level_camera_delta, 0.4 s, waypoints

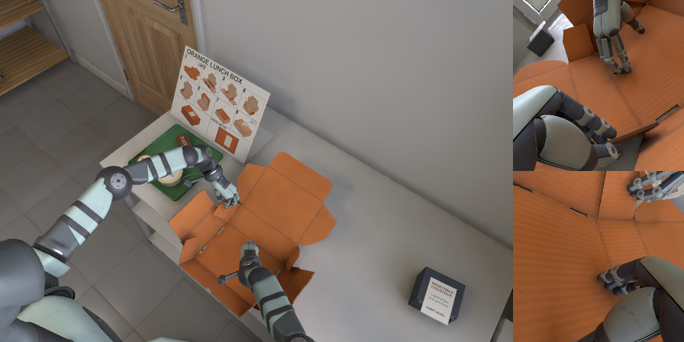R -33 1153 446, -1 100 4, -3 -4 100, 81, tips 12 -11 103, 18 87 105, 3 88 105, -11 90 103. L -106 1087 620, -5 99 -9, -85 0 52, 6, tips 12 -27 105, 17 -44 106, 4 -47 106, -10 -51 102. Base. Camera 1166, 0 82 57, 100 0 0

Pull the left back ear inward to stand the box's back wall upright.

R501511496499500500499t500502501i500500500m500501500r500500500 L500501501500500500494t503476490i499510493m500507496r500504499 B500500500
